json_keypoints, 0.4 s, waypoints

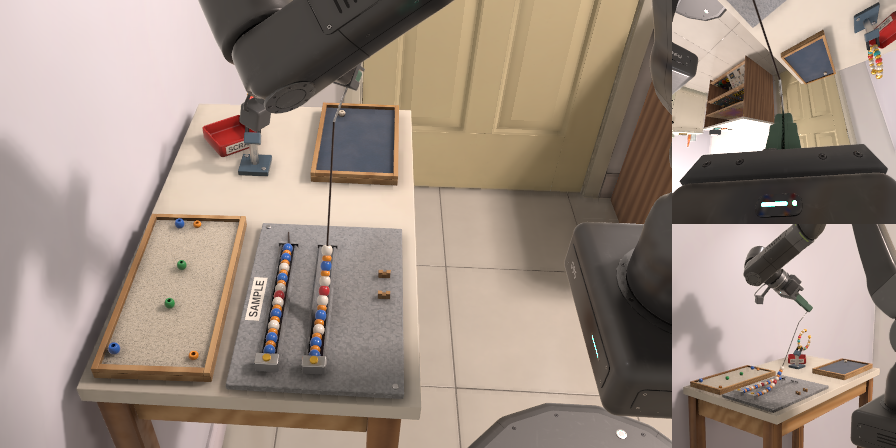R 480 -134 253, -37 -66 -65, 87 -49 1, 1. Base. Camera 443 575 637, 6 -75 -66, -100 -7 0
{"arm": {"points": [524.1, -54.6, 331.0, 471.0, -129.1, 252.7, 489.5, -139.5, 252.8]}, "base": [0.0, 0.0, 0.000]}

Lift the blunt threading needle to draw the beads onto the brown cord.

{"arm": {"points": [522.7, -141.2, 261.1, 462.8, -178.6, 163.5, 475.6, -194.0, 163.6]}}
